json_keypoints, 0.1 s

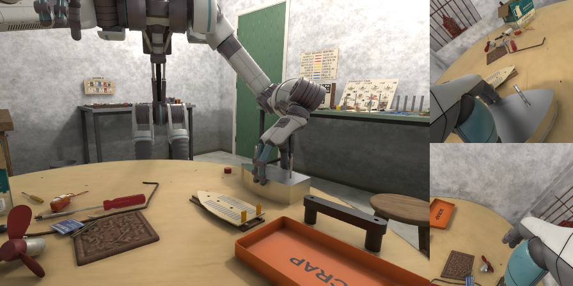R 613 -211 423, 0 0 -100, 100 0 0, 119, tips 21 -14 152, 30 130 154, 6 130 155. L 605 286 56, 0 0 -100, -44 90 0, 104, tips 21 3 153, 30 -120 155, 6 -122 155. Base. Camera 1236 -54 291, -95 25 -21, 25 97 0
{"right": {"points": [612.5, -211.2, 542.7, 543.1, -211.5, 422.7, 682.1, -211.4, 422.8], "thumb": [21.3, -13.6, 151.9], "index": [30.0, 129.6, 153.6], "middle": [5.7, 130.3, 154.5]}, "left": {"points": [605.8, 285.9, 175.8, 578.4, 341.8, 55.9, 632.5, 230.4, 55.7], "thumb": [21.2, 3.0, 153.3], "index": [29.9, -120.5, 154.6], "middle": [5.9, -121.9, 154.7]}, "base": [0.0, 0.0, 0.000]}

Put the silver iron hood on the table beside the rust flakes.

{"right": {"points": [612.8, -211.4, 542.6, 543.4, -211.7, 422.6, 682.4, -211.7, 422.6]}, "left": {"points": [606.7, 285.8, 180.8, 582.7, 334.7, 60.8, 630.2, 236.9, 60.7], "thumb": [22.2, -24.6, 154.6], "index": [29.1, -103.5, 156.7], "middle": [6.0, -113.5, 154.8]}, "base": [0.0, -0.1, 0.000]}
